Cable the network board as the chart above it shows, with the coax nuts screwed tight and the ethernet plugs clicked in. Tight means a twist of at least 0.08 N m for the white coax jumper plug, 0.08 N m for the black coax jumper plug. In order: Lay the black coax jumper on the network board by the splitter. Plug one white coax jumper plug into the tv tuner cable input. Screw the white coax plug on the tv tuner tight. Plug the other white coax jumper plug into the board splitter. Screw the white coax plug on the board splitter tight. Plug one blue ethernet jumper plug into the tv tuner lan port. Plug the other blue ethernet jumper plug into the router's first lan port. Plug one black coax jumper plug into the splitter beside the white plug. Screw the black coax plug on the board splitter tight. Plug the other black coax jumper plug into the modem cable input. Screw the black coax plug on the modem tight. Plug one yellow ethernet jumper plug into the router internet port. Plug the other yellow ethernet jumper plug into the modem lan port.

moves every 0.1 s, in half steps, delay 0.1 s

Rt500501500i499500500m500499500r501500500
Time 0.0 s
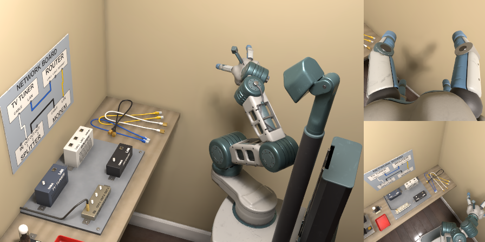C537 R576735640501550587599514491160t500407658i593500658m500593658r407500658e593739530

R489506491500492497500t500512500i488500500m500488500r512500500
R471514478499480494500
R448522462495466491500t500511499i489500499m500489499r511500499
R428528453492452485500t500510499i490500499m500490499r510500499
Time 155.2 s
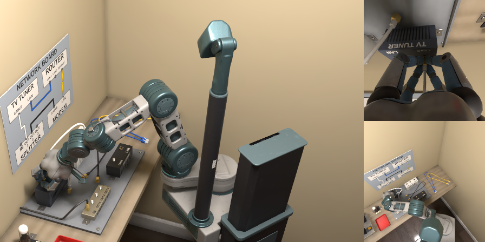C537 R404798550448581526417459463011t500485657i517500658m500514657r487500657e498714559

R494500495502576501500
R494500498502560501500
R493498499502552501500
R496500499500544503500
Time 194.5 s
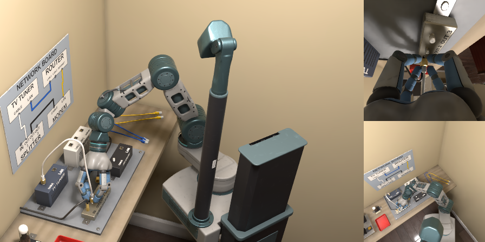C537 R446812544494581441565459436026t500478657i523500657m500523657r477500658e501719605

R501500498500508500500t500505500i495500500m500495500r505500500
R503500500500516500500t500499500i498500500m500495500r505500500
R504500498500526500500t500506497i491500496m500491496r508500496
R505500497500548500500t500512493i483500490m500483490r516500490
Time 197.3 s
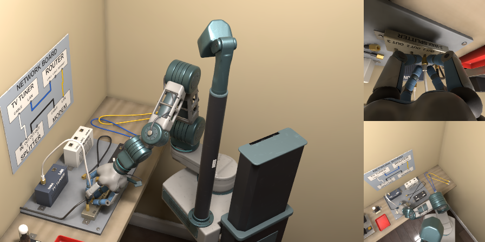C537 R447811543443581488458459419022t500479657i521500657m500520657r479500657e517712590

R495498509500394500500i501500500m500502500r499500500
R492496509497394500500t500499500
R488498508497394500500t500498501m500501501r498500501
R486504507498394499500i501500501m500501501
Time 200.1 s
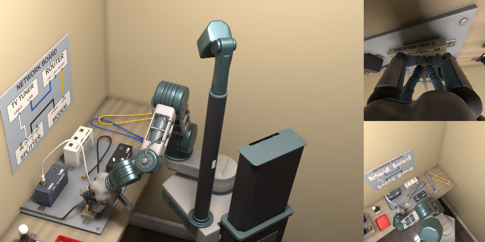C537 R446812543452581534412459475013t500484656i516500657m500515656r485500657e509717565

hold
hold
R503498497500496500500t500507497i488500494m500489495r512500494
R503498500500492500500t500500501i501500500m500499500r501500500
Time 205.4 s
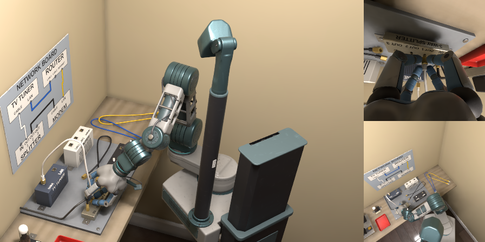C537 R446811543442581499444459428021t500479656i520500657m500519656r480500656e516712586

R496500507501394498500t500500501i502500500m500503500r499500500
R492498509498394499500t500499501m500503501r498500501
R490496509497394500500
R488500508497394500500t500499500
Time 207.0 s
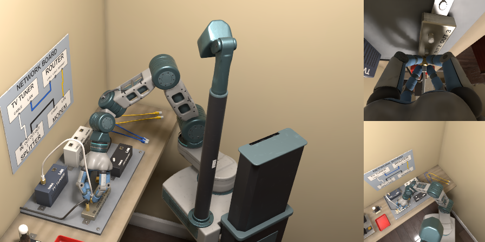C537 R446812544492581442562458434018t500481657i518500658m500518658r481500657e502718605

R504500498500536500500t500499500i500500499m500499500r504500500
R505500497501564498500t500506497i490500495m500491495r507500496
R507502495501588498500t500513494i482500490m500483490r515500491
R508502494503600500500t500517491i475500485m500476485r522500486
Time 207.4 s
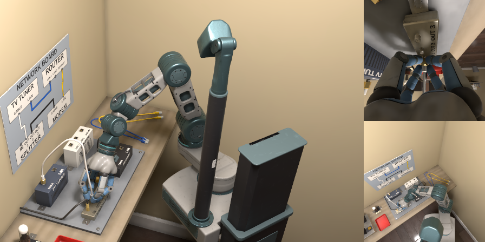C537 R446812544477581446541458419016t500481657i517500658m500516658r484500658e510714604

R508502494503602500500
R506500492500602500500t500515492i477500486e508500450
R505500491500604500500e487510424
R503498490500604500500e471516398
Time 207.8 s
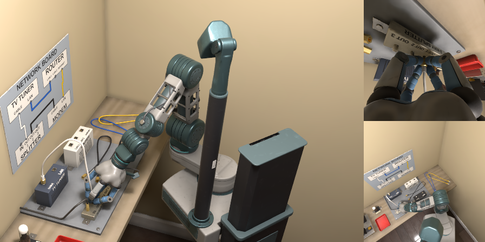C537 R446812543445582482467459415013t500483656i515500657m500515657r485500656e519711597

R501498490500604503500
R499498489502604501500
R498500490500598500500
R501500493500562500500
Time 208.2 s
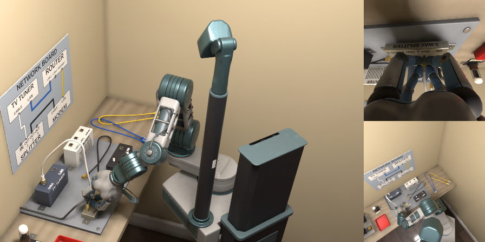C537 R446812543445581520422459453013t500483656i516500657m500515657r485500656e512716573

hold
hold
R504498498500500500500
hold
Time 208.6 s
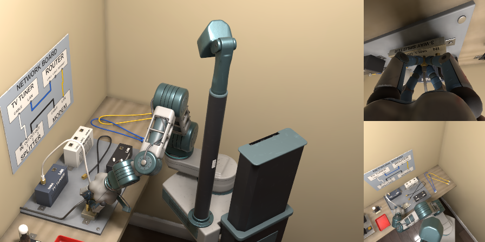C537 R446812543453581534412458477013t500483656i516500657m500515657r485500656e508719564

Rt500511495i482500490m500483490r516500491
R503498500501496498500t500504498i494500497m500494497r505500497
R503498500501492498500t500499500i501500500m500501500r499500500
R503496500500482500500t500497500i503500500m500503500r497500500
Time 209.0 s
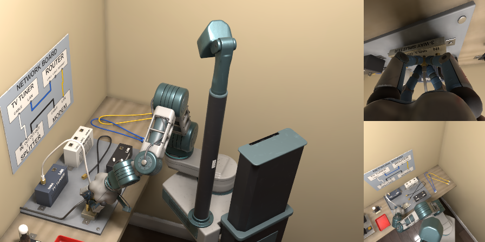C537 R446812543452581534412459475014t500483656i517500657m500516657r484500657e508719564

R504496501500468500500t500496500i504500500m500504500r496500500
R503496505500438500500
R502496510501412498500t500499500i503500500m500503500
R503496513500398497500t500499500i503500500m500503500r498500500
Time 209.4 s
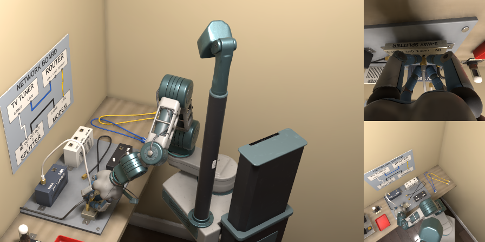C537 R446811543443581516426459447022t500479657i520500658m500520657r480500657e512716573

R502498510498394499500m500503500
R501500506498392499500
R496500507500394500500
R492498509500394500500t500499501r499500501
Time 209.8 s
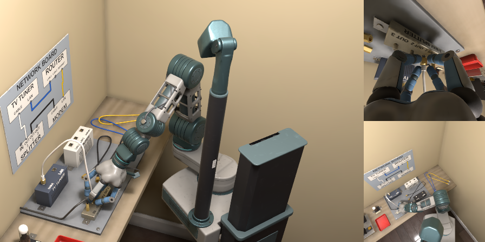C537 R447811543449582472484459410025t500478657i523500658m500522657r479500657e519711597

R490498509498394499500
R488502508498394499500r499500501
R486508507498400499500r499500500
R492508506498436499500
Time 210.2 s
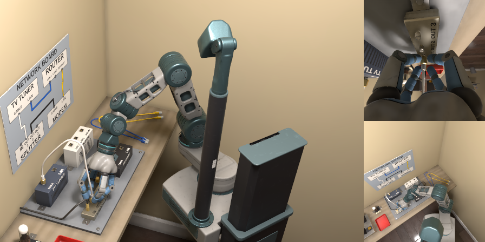C537 R446811544483581445551459424027t500477658i523500658m500523657r478500658e510715604

R497504503498476499500
hold
hold
hold
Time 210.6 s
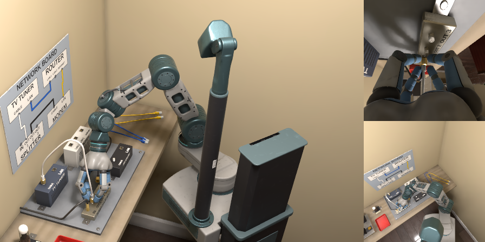C537 R446811544494581442565459436027t500477658i523500658m500523657r477500657e501719605

hold
R500500500500502500500t500505500i495500500m500495500r505500500
R500502500500504500500
R502500501500506500500t500505500i495500500m500495500
R502500501500510500500t500505500i495500500m500495500r505500500
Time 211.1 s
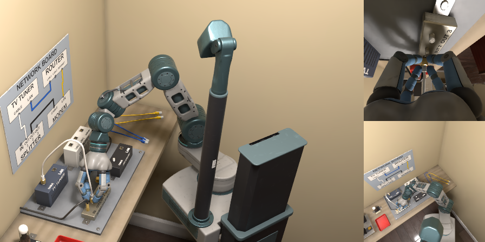C537 R446812544493581442564458435020t500481658i520500658m500520657r480500657e501718605

R503500500500522500500t500500499i495500500m500495500r505500500
R504500498500536500500t500503498i496500498m500496498r503500498
R507500495500564500500t500509495i487500493m500488493r511500494
R508502494501588498500t500515492i479500487m500480487r519500488
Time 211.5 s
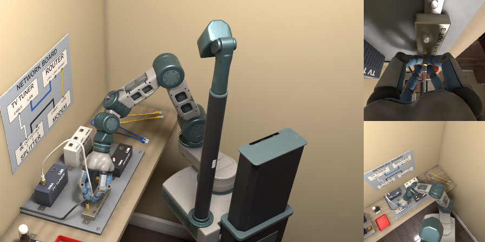C537 R446812544486581443555458428017t500482658i518500659m500517658r483500658e506716605

R509500492503600500500t500516491i476500485m500477486r521500487
R509500492503602500500t500515492i477500486m500478487
R508500491500602500500
R505500491500602500500
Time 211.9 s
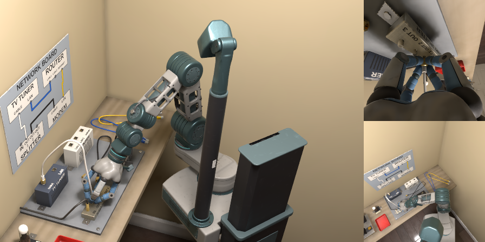C537 R446812544452582468492459409013t500484656i516500657m500515656r485500656e519711600

R503498490500604500500
R502498488502604501500
R499498489500604503500e466534375
R499498489500598500500e463538386
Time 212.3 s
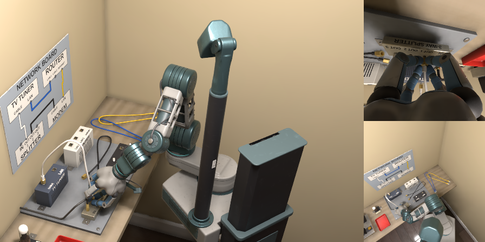C537 R446812543442582504438459433012t500484656i516500657m500515656r485500656e513713580

R501498493500562500500
R501498496500524500500
R503498497
hold
